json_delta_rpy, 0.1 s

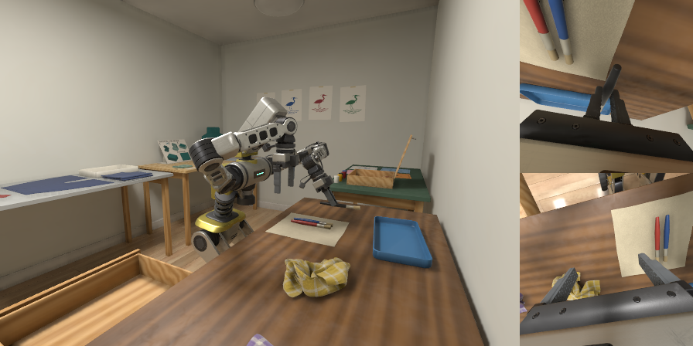R 336 -246 1002, 0 0 -100, 2 100 0, 110. L 452 51 881, 55 -1 -84, 1 100 0, 16. Base. Camera 669 -1086 1203, -45 88 -17, 89 46 0

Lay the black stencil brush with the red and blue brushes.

{"left": {"position": {"x": -11.5, "y": -14.4, "z": -2.2}, "rotation": {"roll": 0.1, "pitch": -0.1, "yaw": 0.6}, "grip": 0.10}}
